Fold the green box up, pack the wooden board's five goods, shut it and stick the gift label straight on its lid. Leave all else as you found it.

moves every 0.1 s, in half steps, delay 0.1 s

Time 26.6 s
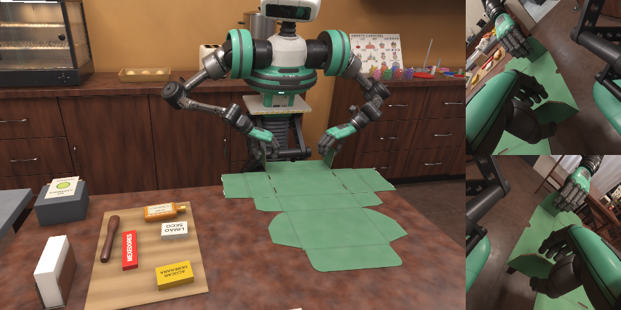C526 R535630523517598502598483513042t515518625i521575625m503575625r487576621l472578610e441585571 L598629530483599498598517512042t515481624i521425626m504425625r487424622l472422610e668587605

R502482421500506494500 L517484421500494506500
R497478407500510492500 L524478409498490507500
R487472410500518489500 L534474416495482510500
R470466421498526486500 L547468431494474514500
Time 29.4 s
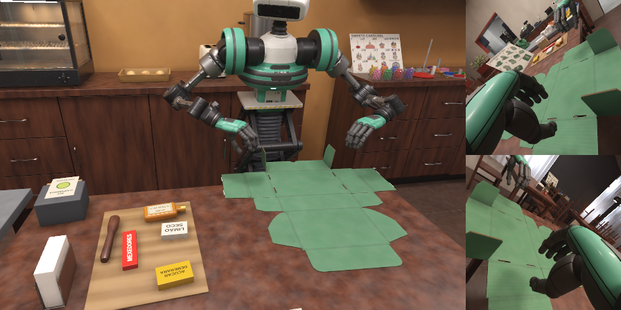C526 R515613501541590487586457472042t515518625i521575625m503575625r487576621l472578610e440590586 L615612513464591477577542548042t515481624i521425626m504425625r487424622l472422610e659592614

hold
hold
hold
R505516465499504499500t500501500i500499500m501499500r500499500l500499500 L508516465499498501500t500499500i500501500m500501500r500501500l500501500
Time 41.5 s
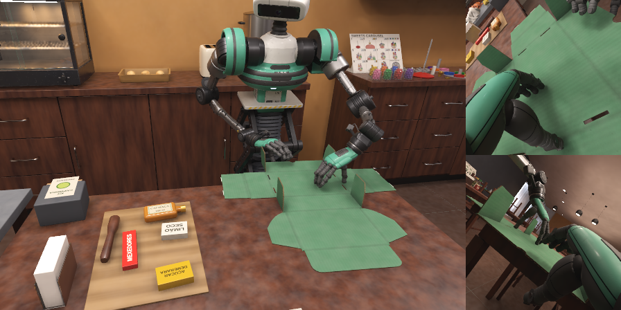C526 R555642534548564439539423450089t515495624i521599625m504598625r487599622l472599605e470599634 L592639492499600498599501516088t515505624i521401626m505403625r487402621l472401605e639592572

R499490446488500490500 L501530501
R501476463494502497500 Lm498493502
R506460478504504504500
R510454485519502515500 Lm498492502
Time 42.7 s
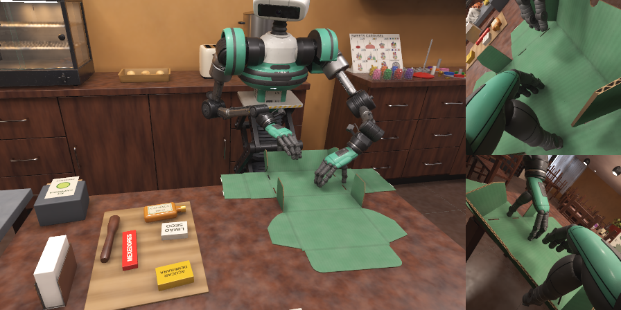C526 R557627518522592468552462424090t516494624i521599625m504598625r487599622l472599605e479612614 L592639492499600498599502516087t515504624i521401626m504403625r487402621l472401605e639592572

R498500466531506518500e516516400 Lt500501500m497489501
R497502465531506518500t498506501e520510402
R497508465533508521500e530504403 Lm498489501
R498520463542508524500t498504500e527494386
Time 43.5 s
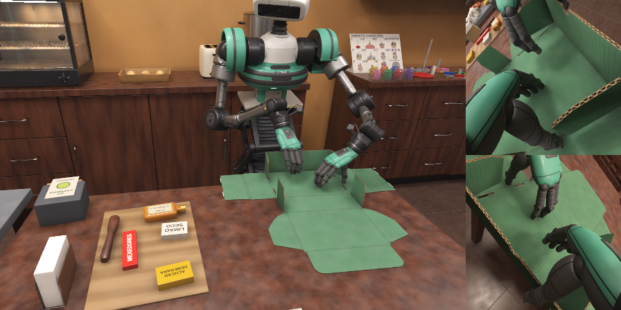C526 R556631509494599510548511413088t515495624i521599625m504598625r487599622l472599605e486613575 L592639492499600498599502516088t515504624i521401626m503401625r487402621l472401605e639591573

Lt500501500
R499508490504500502500 Lt500502500m500490500
R501516483515498508500e511490468
R502522479526496514500e513480441
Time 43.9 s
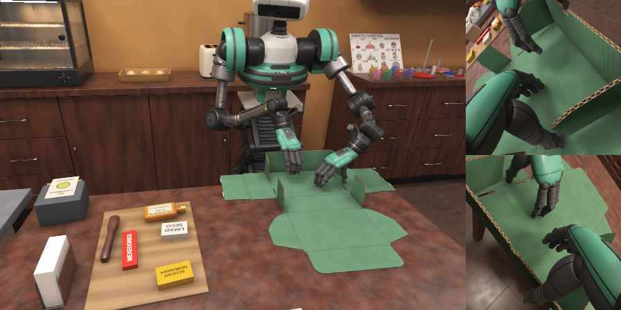C526 R556631509493599512548514414088t515495624i521599625m504598625r487599622l472599605e486613574 L592639492499600498599501516089t515505625i521401626m503401625r487402621l472401605e639592572

R502524482529498514500e516478441
R502524490525500512500e511482454 Lm500490501
R501526499520500509500e504486469 Lt500501499
R501528501515500508500t500504501e501490480
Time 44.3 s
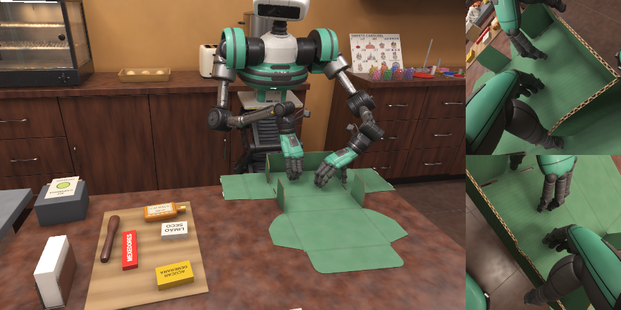C526 R556634508483594529547533418089t514495624i521599625m504598625r487599622l472599605e489609563 L592639492499600498599501516089t515505625i521401626m504401625r487402621l472401605e639591572

R501524499
hold
hold
Rt501506501 L497524497506500492500t500503500i500497500m501487501r500497500l500498499
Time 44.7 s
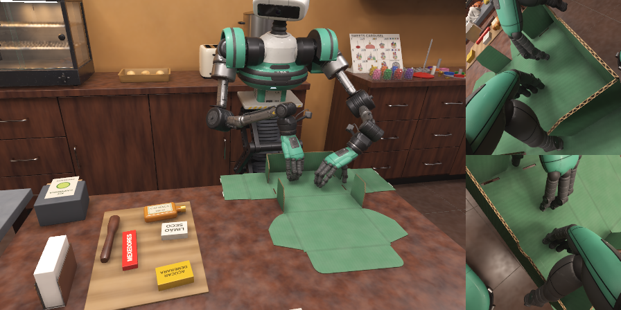C526 R556635509482593531547536419090t513493624i521598625m503598625r487599622l472599605e489608561 L592639492499600497599501516090t515506624i521401626m503401625r487402621l472401605e639591572

Rt502507502m501501501 L495518494506498492500t500508499i500494499m501481500r500495501l500494497
L493508493t500508498i500494499m501480499r500495501
Rm502502501 L499496496t500494500i500504500m499496500r500505500l500503502
L521470494507504496500t500487502i500511501m499515500r500511500l500509505
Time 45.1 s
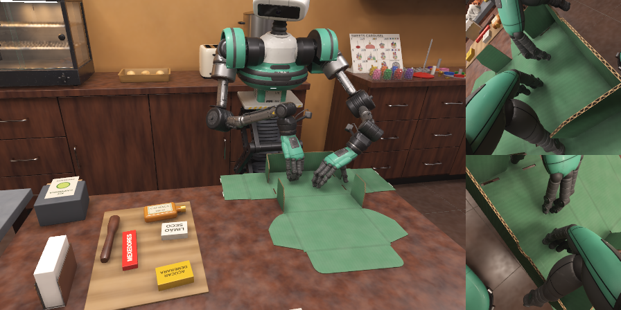C526 R556635508483594531547535419091t515492624i521598625m503597625r487599622l472599605e489608561 L591639491500600499598500517096t515514622i521395624m505385625r487396622l472397603e639591572

Rt501510502 L547446489510506502500t500484501i500511500m499519500r500511500l500510505
Ri500501500m501503500 L562442472513506505500t500490501i500506499m500511500r500511500l500510504
Rt500511502 L559452461514502503500i500507499m500510500r500511500l500509502
Rt500510502i500501500 L535472470t500495500i500511500m500512500r500511500l500511501
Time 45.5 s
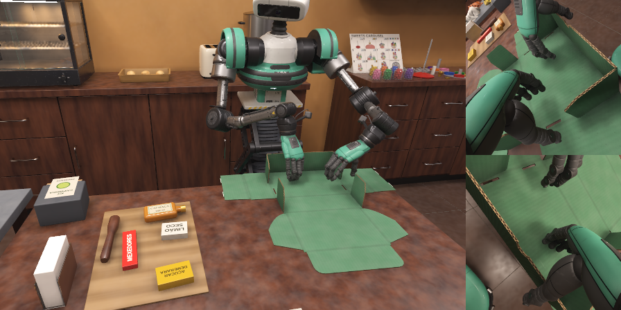C526 R556635508482593531547535419089t516494624i521598625m504598625r487599622l472599605e489608561 L600629488499600505599500514075t515496625i521408626m504405625r487411622l472410609e640586568

L513492485t500493500i500511500m500512500r500511500l500511500
Rm501503501 L502502496t500491500i500511500m500512500r500505500l500503500
Ri500501500 Lt500491500i500505500m500507500r500505500l500503500
Lt500492500i500505500m500505500
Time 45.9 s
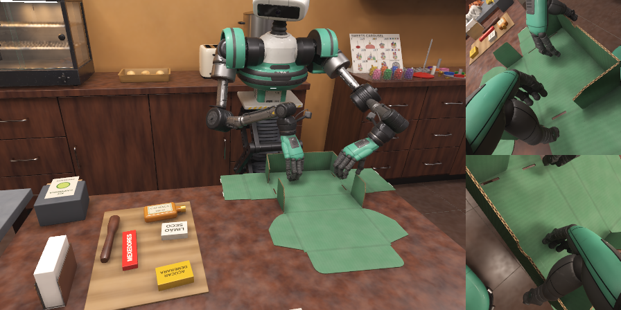C526 R556635508483594531547535419088t516495624i521598626m504598625r487599622l472599605e489608561 L603626486499600508599500514053t515489625i521422626m504420626r487422622l472420610e639582564

Lt500500499m500501500
Rm501504501 L502506496t500496499i500505499m500504499
Ri500502499m501504500 L502506493t500500499i500501500m500501500
Rt499509501 L502506493t500495500i500502500m500501500
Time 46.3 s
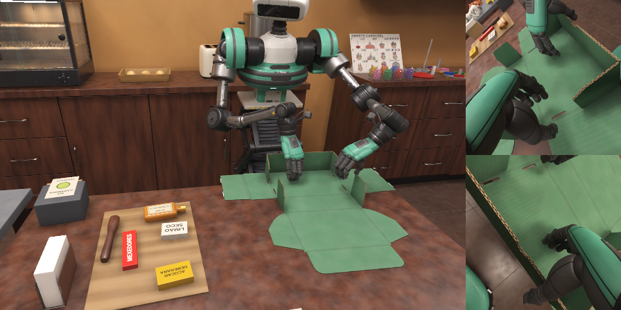C526 R556635508482594531547535419088t516495624i521598626m504598625r487599622l472599605e489608561 L603626486499600508599500514043t515484624i521427625m504424625r487425622l472422609e639582564

Lt500499500i500498500m500501500
R499522499t499509502 Lm500501500
Rt499507502
L503502489t500497500i500503500m500503500r500503500l500503500
Rm501504501 L505500468t500495500i500502500m500501500l500504500
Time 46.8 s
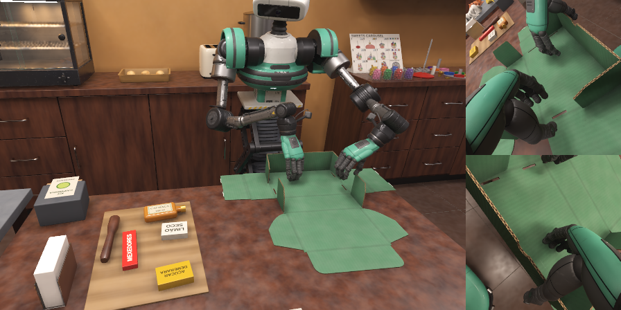C526 R556635509482594531547535419089t515495624i521599625m504598625r487599622l472599605e489608561 L603627486499600508599500514042t515482624i521425625m504425625r487425622l472422609e638582563

L509498445t500501500i500500501r500502500l500502500
L510496435t500497500i500504500m500505500r500504500l500504500
L509496442t500497500i500502500m500501500
Ri500500501 L505498465t501483497i500509498m500504499
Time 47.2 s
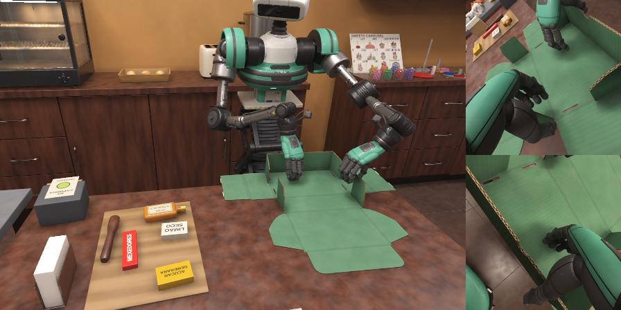C526 R556635509482593531547536419090t515494624i521599625m504599625r487599622l472599605e489608561 L605626477498600508599500514038t515480624i521427626m504427625r487428622l472425609e631575555

Lt500499500i500502500m500502500
Rt500510501 Lt500497500i500503500
Rt500507502i500501500l500502499 Lt500506502i500498501m500500501r500503500l500503500
Rt500505501i500499500m500499500r500495500l500498501 Lt500499501i500504500m500505500r500506500l500505500
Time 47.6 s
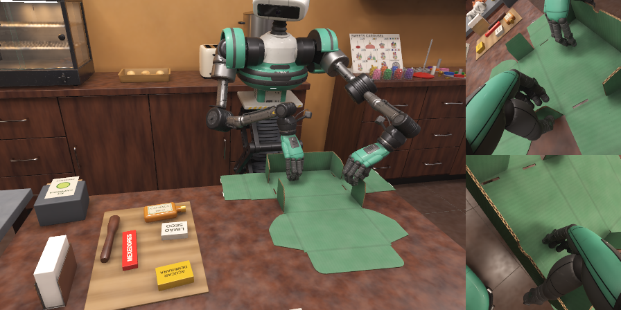C526 R556635509482594531547535419090t515495625i521599626m504599625r487599622l472599605e489608561 L605625473499600508599500514025t515471623i521433625m504430625r487431622l472428609e627570551

Rt500507501i500498500m500498500l500496502 Lt500497500i500504500l500505500
Rt500513502i500496501m500497500 Lt500495500i500505500m500506500r500506500l501506500
Lt500495500i500504500m500505500r500506500l501506500
Rt500507501i500498500m500499500 Li500505500m500505500r500506500l500506500
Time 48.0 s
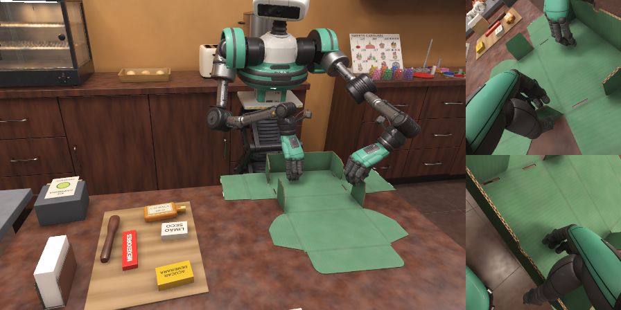C526 R556635508483594531547535419089t515495624i521598626m504598625r487594622l472597606e489608561 L605625473499600508599500514021t515472624i521436625m504435625r487436622l472433609e627570551

Rt500504501i501499500m500501500 Lt500496500i500505500m500505500r500506500l500506500
Rt500502501i501500500 Lt500496500i500505500m500505500r500506500l500506500
Rt499502501 Lt500496500i500505500m500505500r500506500l500506500
Rt499503501i501501500m500501500 Lt500495500i500505500m500505500l500506500
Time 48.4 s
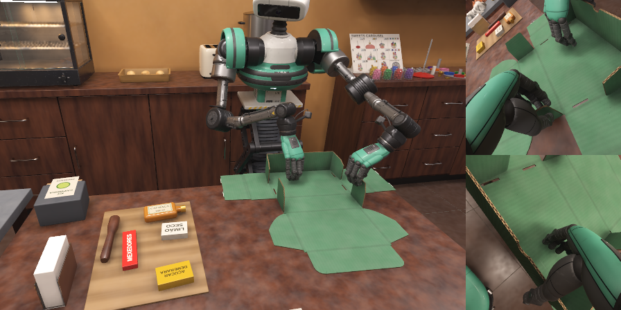C526 R556635508483594531547535419089t516494624i520598626m504597625r487594622l472596607e489608561 L605625473499600508599500514009t515466624i521442625m504442626r487444622l472442610e627570551

Rt500506501 Lt500495500i500505500m500505500
Rt500508502i500499500 Lt500497500i500504500m500503500
Rt500509502m500499500 Lt501486495i500507497m500503498r501504498l500502500
Rt499507501 Lt503474488i499512494m500506496r501505498
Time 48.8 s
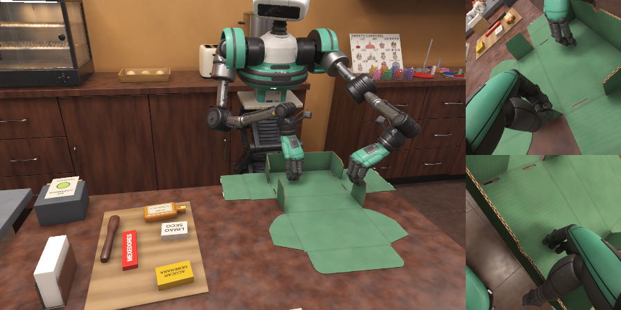C526 R556635508483594531547535419090t516493624i520598626m504597625r487594622l472596607e489608561 L605625473499600508599500514001t515463625i521447626m504447626r487447622l472447610e627570551

Ri501500500 Lt504467482i499516491m501508495r501506497
Rt499505501m500501500 Ll501502499
Ri501501500 Lt504468483i500517492m501509495l501503499
Rt499502501 Lm500509496
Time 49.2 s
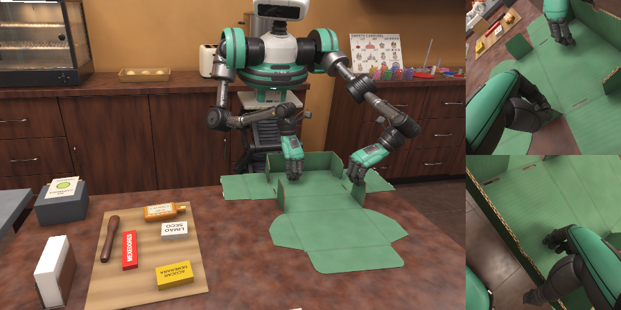C526 R556635508483594531547535419088t516495624i520598626m504597625r487594622l472596607e489608561 L605626473499600508599500514000t515460624i517448624m505448625r487448622l472448610e627570551

hold
Rt500503501i501502500m500501500
Rt500506501
Rt500508502i501500500 L500500497
Rt500509502m500499500
Rt499507502
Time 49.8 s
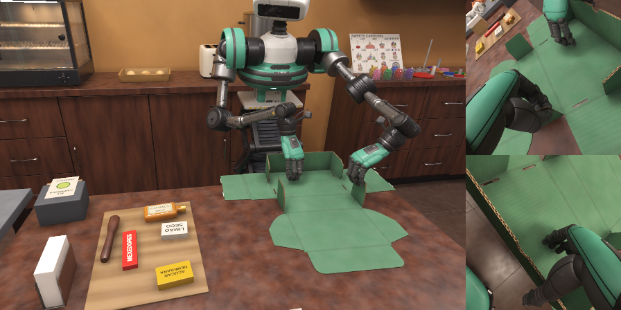C526 R556635508483594531547535419090t516493624i520597626m504597625r487594622l472596607e489608561 L605625473499600508599500513000t515461624i520449625m504448625r487448622l472449610e627570551

hold
Rm500501500
Rm500501500
Rt500510502i500498500m500500501 L500500500500500500500
Rt500511502m500499500 L500500503497500500500
L498502513490498498500
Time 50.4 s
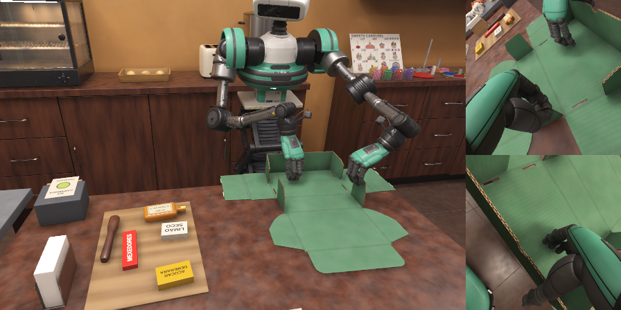C526 R556635508483594531547535419091t516492624i521598626m504597625r487594622l472596607e489608561 L605625474499600508599500513000t515461624i520449625m504448625r487448622l472449609e627570551

Rt499508502 L498504524482498498500
Rt499506501i500499501 L496506537476500498500
Rt499504501i500500501m500501500 L494510544476500498500
Rt500504501 L493516548473498498500
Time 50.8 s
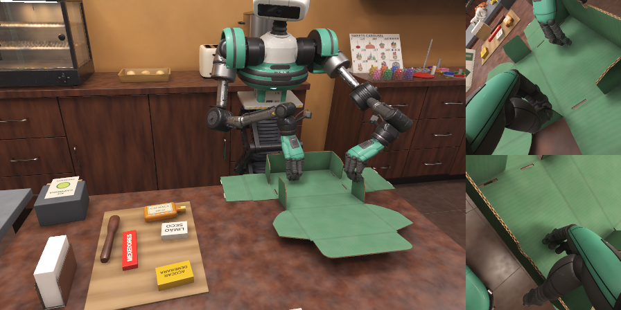C526 R556635508483594531547535419089t514494624i521598626m504596625r487594622l472596607e489608561 L605625478501600493599500513000t515460624i520448625m504449625r487449621l472450609e637580561

L493522548473498498500
Rt501506501 L494530547473500498500e546534578
Rt501509502i500499500m500499500 L494536544475500496500
Rt501510502 L495542541476500498500
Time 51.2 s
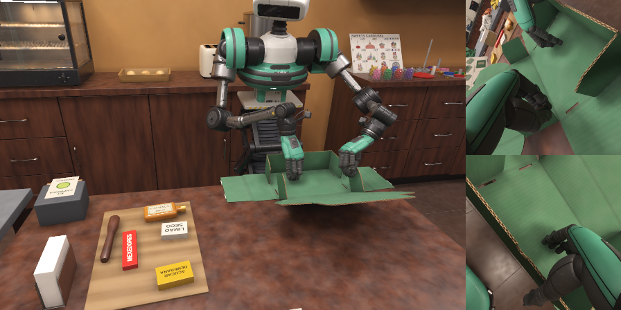C526 R556635508483594531548535419089t514494624i521597627m504597625r487594622l472596607e489608561 L604627486504596471599500514000t514460624i520448625m504449624r487450621l472450609e647589577

Rt501507501 L496546534476500498500t506468484m501507496r501503499l499502499
Rt500506501i500499500 L498548527477500499500
Rt500503501i499500500m500501500 L498548521479500498500
Rt500501500 L500544514482500498500
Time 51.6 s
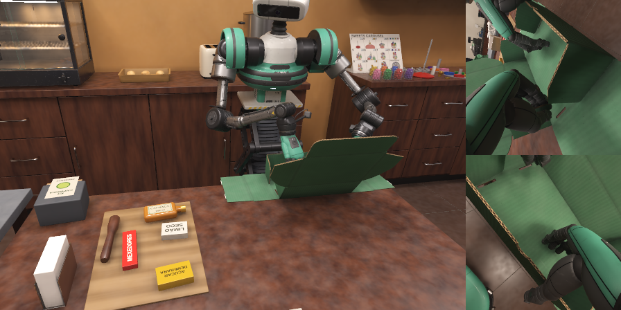C526 R556635508483594531547535419085t515497625i521598626m504596625r487594622l472596607e489608561 L603632492506588453599500513000t514460623i520448625m505449624r488449621l471450609e652593590

Rt500501500i500501499 L497536506483500497500
Rm500501500 L496530501483498497500
L497528500482498498500
Rt500501501 L497528500483500499500
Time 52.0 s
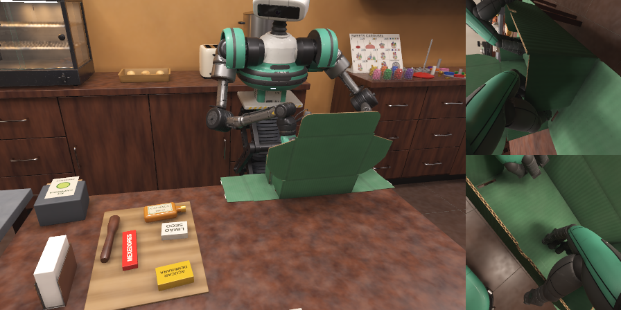C526 R556635508483594531547535419087t515495624i521598626m504597625r487594622l472596607e489608561 L601636493509580441599499514000t515459623i520447625m505448624r488450621l471451609e653595598

R497522500i500502500 L497528500484500498500i499520491l502501500
Rt501501500 L497524497490500498500
Rt501503501m500501500 L500520497496500498500
Rt501505501i499500500 L502520496500500500500
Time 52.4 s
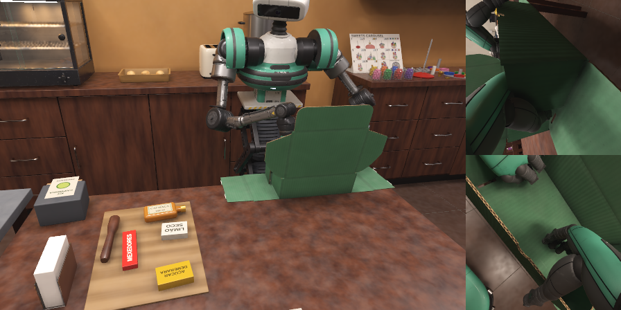C526 R556635508483594531547535419090t514493624i521598626m504597625r487594622l472596607e489608561 L600638493509574433599500514000t515459623i521446626m505448624r488450621l472451609e653597602

Rt500503501i500501500
hold
R496514504503496503500t500502501i500502500m500502501r500502500l500501500
R493500510493492498500t500502500m500502500r500504500l500502499
R491470511483492491500t500499500i500502500m500503500r500507500l500505498 Lt505470485i498521490r500502499
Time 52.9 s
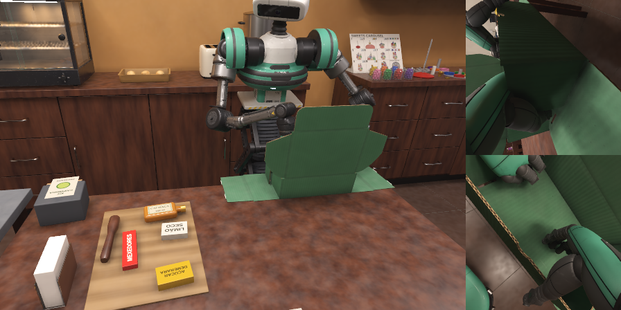C526 R556635509483594530548534419090t515494624i521599626m504598625r487594622l472596607e488608562 L600638493509574433599500513000t515459623i521446626m505448624r488450621l473451609e653597602

R494432508474496484500t500499500i500500499m500499500r500502500l500502499 Lt504469483i498519490m500508496r500503499
R493410507468498481500t500501500i500499500m500499500
R490410507468498481500t500507501i500498500m500498500r500496500l500497501 L504520499
R463430496471486478500t500501500i500498500m500497500l500501500
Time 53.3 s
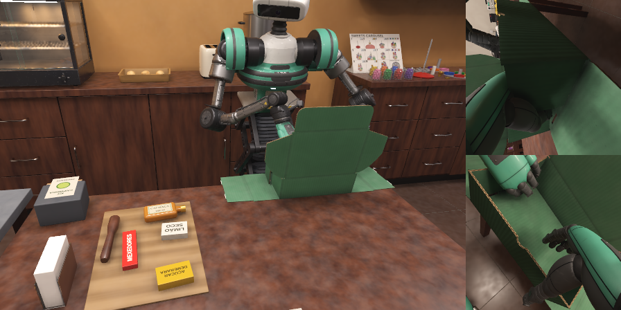C526 R554624511492599512554514417091t515494625i521600626m504599625r487598622l472598606e481609566 L600638493509573433599500514000t516458623i523446626m504448624r488450621l473451609e653597602

R427456484478470477500t500503499i500495500m500495500r500495500l500499501 Lt503470484i496520491r501504498
R397478476481456477500t500507499i500490500m500495500r500495500l500495502
R388488471482450478500t500509500i500496500m500494500r500495500l500492503
R385494468482450478500t500504500i500493500m500495500r500495500l500495502
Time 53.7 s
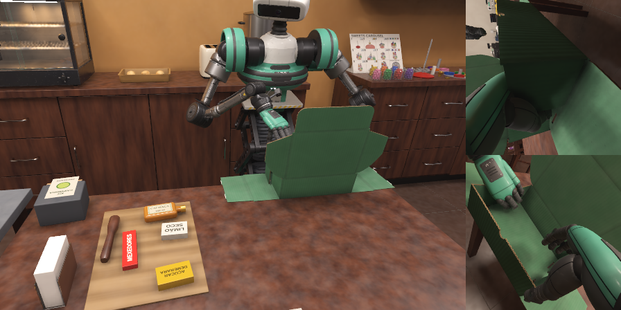C526 R545613509506600496565493425083t515498625i521596626m504595625r487594622l472597606e463605574 L600638493509573432599500514000t516458623i523446626m504448624r488450621l472450609e653597603

R382494465484450477500t500504500i500497500m500495500r500495500l500497500e421448550
R384500467487450477500m500495500r500495500l500498500e452466534
R386510470488450476500i500497500m500495500r500495500l500498500e480484514
R393526474491448476500t500503500i500497500m500495500l499501499e499498490
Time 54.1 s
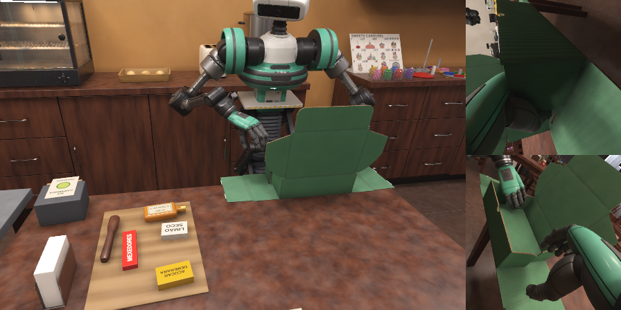C526 R522611503524596489585474454068t515506625i521588626m504589625r487588622l473587610e446596584 L600638493509574433599500513000t516458623i522445626m504448625r488450621l472450609e653596602

R402538477492448474500t500503500i500497500l499503498
R409552482497448473500t499500500i500501500m500499500l499503498
R414564485498450474500t500504500i500498500m500499500l499503498
R437574488499462482500t500501500l499505498
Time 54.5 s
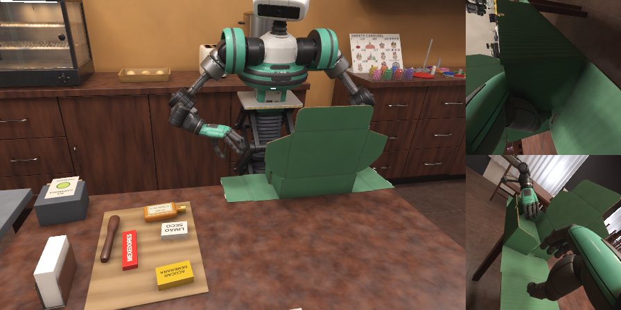C526 R500618498546589497588454493061t515509625i521585626m504584625r487584622l474582611e447595579 L600638493509574433599500513000t516458623i522446626m504448625r488450621l472450609e653596602

R465582492500478489500t500503500i500499500l499503498
R487588498502490496500t500500499l499504498 Lt504470484r500503499l500501500
R496588498t500499500i500499500l499503499
R501564499t500499500l499503498
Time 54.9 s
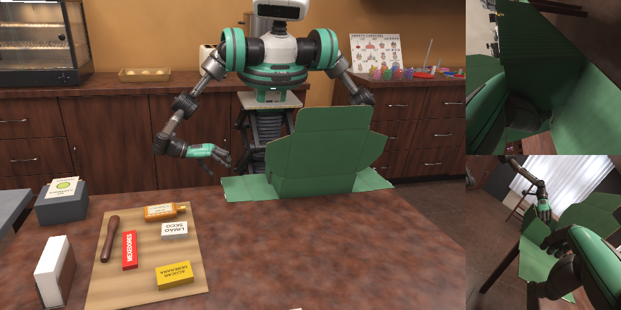C526 R491633497555583506583445510058t515511624i521584626m504583625r487584622l474582611e452596569 L600638493509574433599500513000t516458623i522446626m504448625r488450621l472451609e653596602

R501530499l499503498
Rl499503498
Rl499503498
Rl499503498
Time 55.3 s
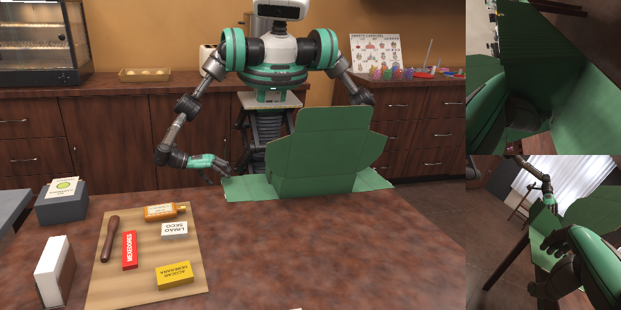C526 R491641497555583506583445510058t515510624i521583626m504583625r487584622l473582611e454597567 L600638493509574433599500514000t516458623i522446626m504448625r487450622l472451609e653596602

Rl499504498
R502502496l499504498
Rl499504498
R502502496l499503498
Rl499503498
